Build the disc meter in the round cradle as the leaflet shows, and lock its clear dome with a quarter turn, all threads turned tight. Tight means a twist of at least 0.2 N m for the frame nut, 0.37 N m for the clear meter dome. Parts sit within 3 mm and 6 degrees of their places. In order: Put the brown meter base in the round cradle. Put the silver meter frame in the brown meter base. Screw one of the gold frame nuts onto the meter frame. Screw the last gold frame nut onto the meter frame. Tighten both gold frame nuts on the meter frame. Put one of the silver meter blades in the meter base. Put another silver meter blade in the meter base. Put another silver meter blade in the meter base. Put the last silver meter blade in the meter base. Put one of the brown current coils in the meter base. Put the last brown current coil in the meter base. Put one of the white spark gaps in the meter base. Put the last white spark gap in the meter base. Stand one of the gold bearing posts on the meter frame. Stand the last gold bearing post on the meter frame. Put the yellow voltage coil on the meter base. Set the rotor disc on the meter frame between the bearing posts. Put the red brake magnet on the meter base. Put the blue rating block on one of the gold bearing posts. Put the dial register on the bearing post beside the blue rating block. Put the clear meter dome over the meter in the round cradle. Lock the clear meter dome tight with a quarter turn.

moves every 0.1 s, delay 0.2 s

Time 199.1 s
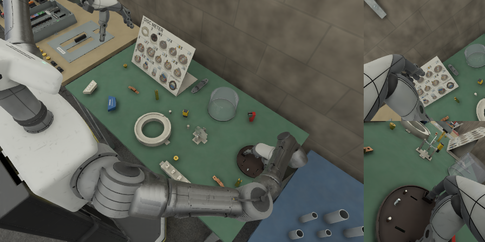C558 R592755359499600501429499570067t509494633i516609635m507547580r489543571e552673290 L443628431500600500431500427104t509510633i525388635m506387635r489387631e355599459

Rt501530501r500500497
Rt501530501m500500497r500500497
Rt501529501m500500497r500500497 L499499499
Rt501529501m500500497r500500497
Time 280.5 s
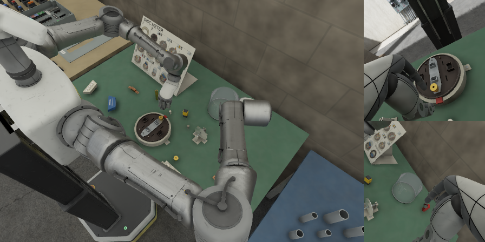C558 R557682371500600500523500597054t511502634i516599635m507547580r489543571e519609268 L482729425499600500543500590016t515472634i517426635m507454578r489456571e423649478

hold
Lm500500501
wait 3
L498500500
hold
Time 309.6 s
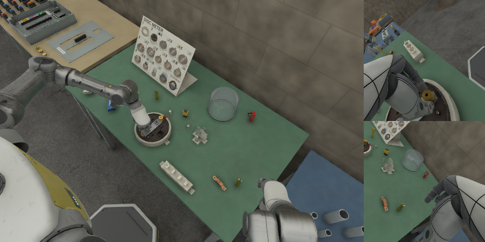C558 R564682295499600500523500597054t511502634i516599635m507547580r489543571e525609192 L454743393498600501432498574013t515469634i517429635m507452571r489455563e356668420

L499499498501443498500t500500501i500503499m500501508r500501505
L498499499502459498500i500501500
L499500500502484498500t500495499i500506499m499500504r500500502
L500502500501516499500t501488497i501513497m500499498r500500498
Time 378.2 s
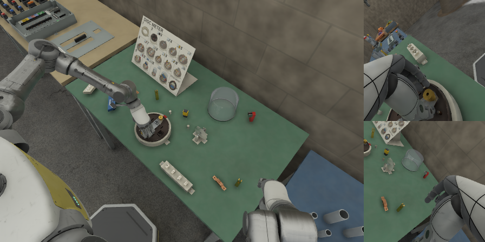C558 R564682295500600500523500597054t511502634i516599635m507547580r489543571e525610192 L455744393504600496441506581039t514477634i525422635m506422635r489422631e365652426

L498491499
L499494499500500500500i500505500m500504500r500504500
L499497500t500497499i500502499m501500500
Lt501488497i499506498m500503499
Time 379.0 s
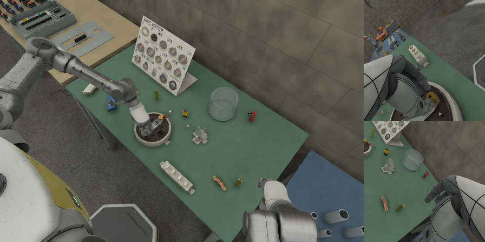C558 R564682295500600500523500597054t511502634i516599635m507547580r489543571e525610192 L454741393503600495440506580021t516466634i525430635m506428635r489428631e363650426

L500503498
L499502499
hold
hold
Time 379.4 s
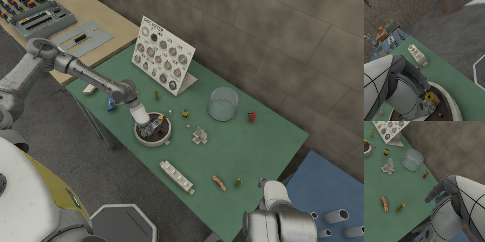C558 R564682295500600500523500597054t511502634i516599635m507547580r489543571e525610192 L455742392503600495440506580026t515470634i525429635m506428636r489428631e364651426

Lt500499500i500501500m500502499r500501500
Lt501496500i500504500m500506499r500505500
Lm500505500
Li500505500m500504500r500505500
Lt500497500i500505500m500504500r500505500
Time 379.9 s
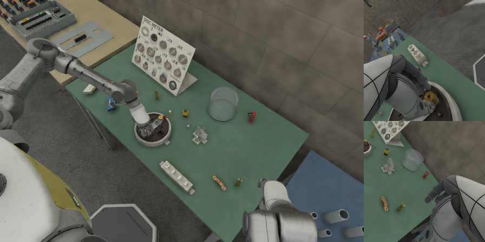C558 R564682295500600500523500597054t511502634i516599635m507547580r489543571e525610192 L455742392503600495440506580021t516468634i525431635m506432635r489431631e364651426

Lt500502500i500505500m500505500r500505500
Li500500499r500505500
Li500499500m500505500r500505500
Lm500505500r500505500
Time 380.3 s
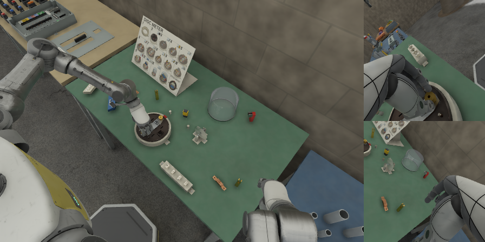C558 R564682295500600500523500597054t511502634i516599635m507547580r489543571e525610192 L455742392503600495440506580015t516468634i525435636m506437635r489437631e364651426

Lt500499500m501500500r500502500
Lt501493499i499504499m500501499
Lt501491499i499505499m500502499
Lt501493499r500501500
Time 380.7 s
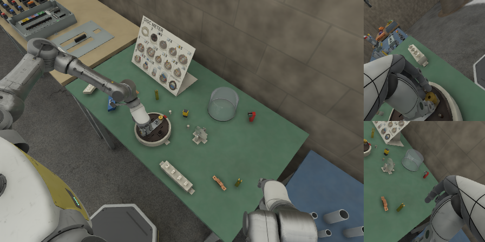C558 R564682295500600500523500597054t511502634i516599635m507547580r489543571e525610192 L455742392503600495440506580016t515469634i525434636m507440636r489442631e364651426

Lt500494499i500504499m500504499r500502500
Lt500493499i500504499r500503500
L498502499t500493498m500505498
L498505499t500493498
L498506499t500493498
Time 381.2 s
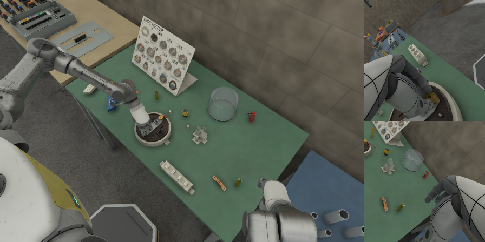C558 R564682295500600500523500597054t511502634i516599635m507547580r489543571e525610192 L455742392504600495440506580011t516465634i525438635m507440636r489444631e364651426

L498507500t500493498
L498509500t500492498
L498510500t500492498
L497511500
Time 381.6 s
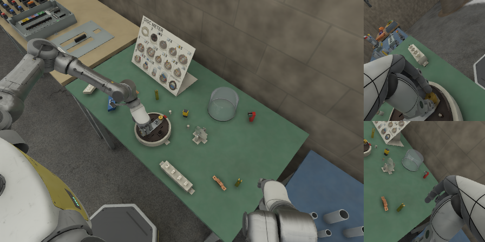C558 R564682295500600500523500597054t511502634i516599635m507547580r489543571e525610192 L455742392504600495440506580011t516466634i525438635m507441635r489444631e364651426

L497511500
Lt501490498i499507498m500502500
Lt501489497i499508497
Lt501487497i499509497
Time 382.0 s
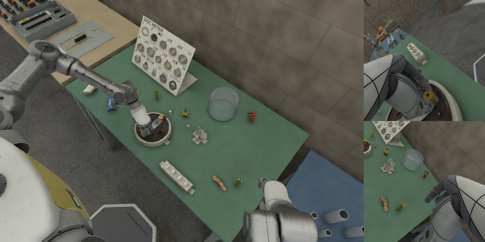C558 R565683295499600500523500597054t511502634i516599635m507547580r489543571e525610192 L455745392504600495441506580013t516468634i525435636m507443634r489445631e365653426

Lt501486497i498509497m500502499
L499499500500500500500t501485496i498510497
Lt502484496m500503499
Lt502483495i498512496
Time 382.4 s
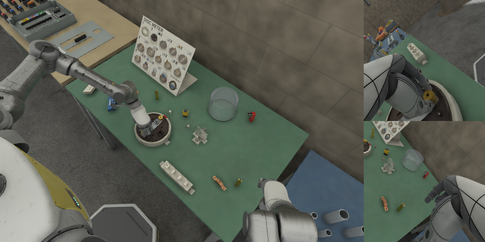C558 R564682295500600500523500597054t511502634i516599635m507547580r489543571e525610192 L455745392504600495440506580012t516467635i525435636m507442635r489445631e365653426

Lt502483495
L498500499t502485495i498511496
Lt501494498i499505498m500501499
Lt500501500i500499500m500499500
Lr500499500
Li500499500m500499500r500498500
Lt500501500i500499500m500499500
Lt500502500i500498500m500497500r500497500
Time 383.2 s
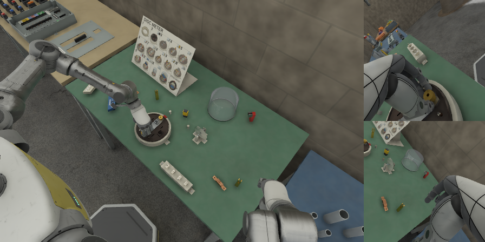C558 R564682295500600500523500597054t511502634i516599635m507547580r489543571e525609192 L455744392504600495440506580015t515469635i526433636m507441635r489444631e365653426

Lt499505500i500495500m500492500r500494500
Lt500503500i499497500m500487500r500491500
Lt500500499r500490500
Lt501497500i499501500m500496501r500492500
L498500500t501497500r500496500
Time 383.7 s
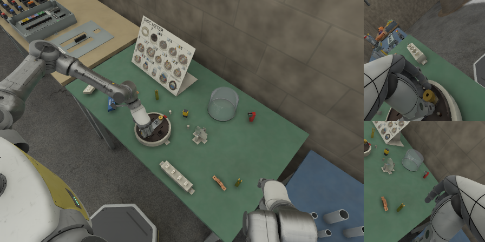C558 R564682295500600500523500597054t511502634i516599635m507547580r489543571e525609192 L455745392504600495440506580025t515472635i525429636m507434635r489437631e365653426

L496500499m500502500
L496498499
L498497500t500499500
L499497500
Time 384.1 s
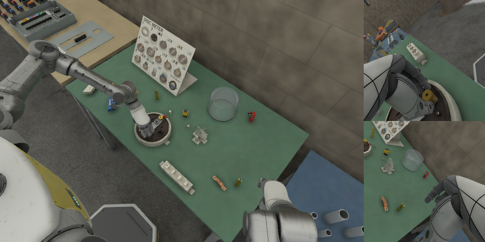C558 R564682295500600500523500597054t511502634i516599635m507547580r489543571e525610192 L455745392504600495440506580024t515469634i525430636m507429636r489430631e364653425

hold
Lt500497500i500505499m500503500r500503500
Lt501495500i500507499m500505500r500505500
Lt500497500m500505500r500505500
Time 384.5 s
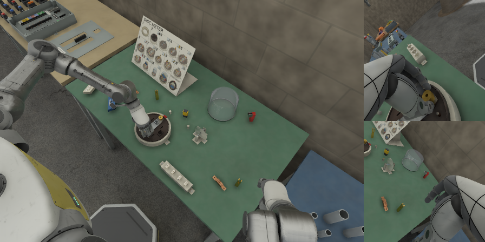C558 R564682295500600500523500597054t511502634i516599635m507547580r489543571e525610192 L454744392504600495440506580023t515469634i524430636m507430635r489430631e364652426

Lt500500499i500500499m500505500r500505500
Lm500505500r500505500
Lt501494499i500503500m500501500r500505500
Lt502477494i499512497m500504498
